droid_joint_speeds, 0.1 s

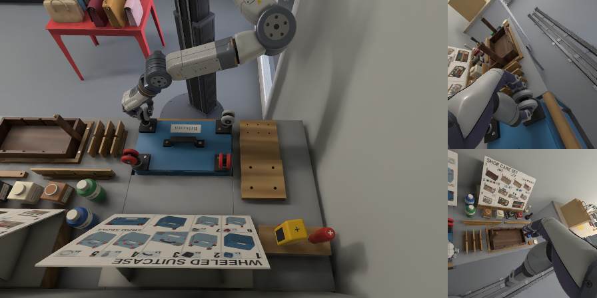R joints 114 10 -87 110 -102 95 -81, 446 67 465, 0 0 -100, 100 0 0, 96, tips 15 -12 123, 21 106 124, 4 106 125, -13 107 122, -28 104 102. L joints 11 64 -43 117 57 -41 -7, 405 232 86, 0 0 -100, -66 75 0, 31, tips 15 -23 124, 24 -68 126, 6 -69 125, -10 -43 56, -22 -42 51. Torso joints 819. Base. Camera 618 762 723, -38 -30 -87, -63 78 1

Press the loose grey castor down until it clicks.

[0.00, 0.00, 0.00, 0.00, 0.00, 0.00, 0.00, 0.00, 0.000, 0.000, 0.000, 0.000, 0.000, 0.000, 0.000, 0.000, 0.000, 0.000, 0.000, 0.000, 0.000, 0.000, 0.000, 0.00, -0.03, 0.00, -0.02, -0.02, -0.01, 0.00, 0.83, 0.000, 0.000, 0.000, 0.000, 0.000, 0.000, 0.000, 0.000, 0.000, 0.000, 0.000, 0.000, 0.000, 0.000, 0.000, 0.000, 0.000, 0.000, 0.00]
